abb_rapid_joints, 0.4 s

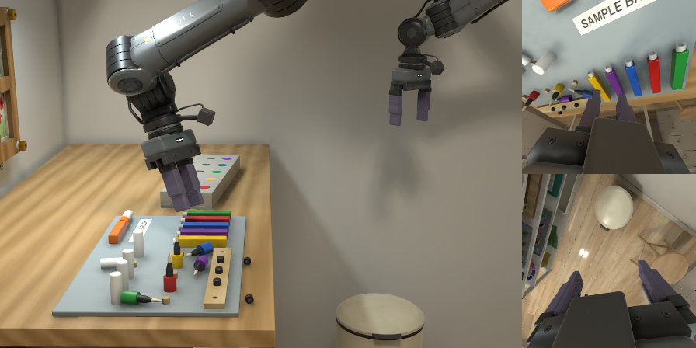R joints -58 12 -3 122 -8 -63 29, 80 -250 140, 0 0 -100, -17 -99 0, 94. L joints -22 30 17 75 -83 -58 69, 117 471 79, -37 -5 -93, 14 -99 0, 29. Torso joints 696. Base. Camera -761 1309 437, 63 -74 -25, -76 -65 0
T_ROB_R: MoveAbsJ [-57.6,12.0,-3.5,122.3,-8.2,-63.5,29.2], vmax, fine, tool0;
T_ROB_R: g_MoveTo 94.0;
T_ROB_L: MoveAbsJ [-21.9,30.1,17.0,75.4,-83.0,-58.2,69.2], vmax, fine, tool0;
T_ROB_L: g_MoveTo 28.6;
Set_torso [696.5];
Set_base [0.0,0.0,0.0];

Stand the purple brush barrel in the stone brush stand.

T_ROB_R: MoveAbsJ [-57.7,12.0,-3.4,122.4,-8.2,-63.6,29.2], vmax, fine, tool0;
T_ROB_L: MoveAbsJ [-16.7,37.6,6.7,65.6,-84.0,-43.3,87.8], vmax, fine, tool0;
